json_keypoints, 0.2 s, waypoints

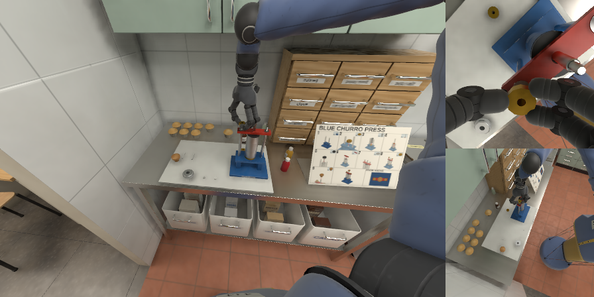R 676 -247 281, 0 0 -100, -92 -40 0, 16, tips 0 -22 158, 15 18 160, -15 17 160. Base. Head -14 40. Camera 139 -27 633, 74 -18 -65, -24 -97 0
{"arm": {"points": [676.3, -246.2, 400.6, 692.6, -239.4, 280.5, 659.2, -254.0, 280.7], "thumb": [0.0, -21.5, 157.7], "index": [15.2, 17.9, 159.7], "middle": [-15.2, 16.9, 159.5]}, "base": [0.0, 0.0, 0.000], "head": [-0.244, 0.698]}

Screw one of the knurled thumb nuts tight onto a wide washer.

{"arm": {"points": [676.7, -246.3, 395.7, 686.4, -242.3, 275.7, 666.3, -251.1, 275.8], "thumb": [0.0, -13.8, 153.9], "index": [15.2, 10.1, 155.9], "middle": [-15.2, 10.2, 156.4]}}
